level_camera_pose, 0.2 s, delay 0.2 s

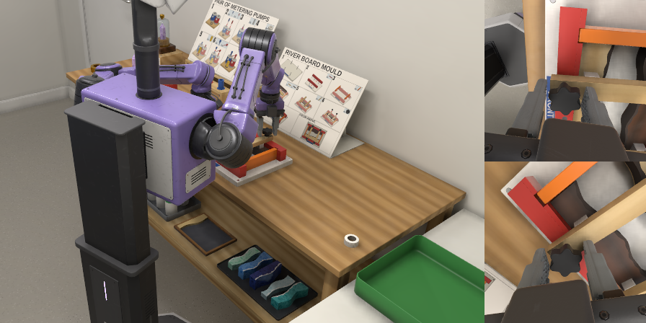R 120 866 1665, 0 100 0, -97 0 -23, 44. L -111 866 1654, 0 100 0, 84 0 55, 44. Base. Camera 958, 2 51 86, 100 -4 0
R530717666500600500403500477044 L472717664500600500584500555044 B500500500

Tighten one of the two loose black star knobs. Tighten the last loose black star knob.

R530717666500600500430500428044 L472717664500600500541500591044
